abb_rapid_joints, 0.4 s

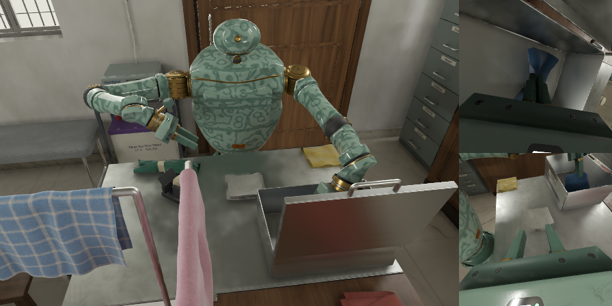R joints 115 70 -85 118 151 -66 -35, 482 -158 196, 7 82 -57, 99 1 14, 40. L joints 92 20 -41 48 100 -104 57, 758 201 83, 29 -41 -86, 7 -89 44, 3. Torso joints 166. Base. Camera 1332 -43 769, -81 0 -59, 2 100 -3
T_ROB_R: MoveAbsJ [115.1,69.7,-84.5,118.4,151.2,-65.6,-35.3], vmax, fine, tool0;
T_ROB_R: g_MoveTo 40.0;
T_ROB_L: MoveAbsJ [92.3,20.3,-41.1,48.3,99.7,-103.7,57.2], vmax, fine, tool0;
T_ROB_L: g_MoveTo 3.4;
Set_torso [165.8];
Set_base [0.0,0.0,0.0];

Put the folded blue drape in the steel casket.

T_ROB_L: MoveAbsJ [91.7,20.7,-40.9,48.2,99.5,-103.3,56.4], vmax, fine, tool0;
T_ROB_L: g_MoveTo 3.8;
Set_base [0.0,-0.1,0.0];
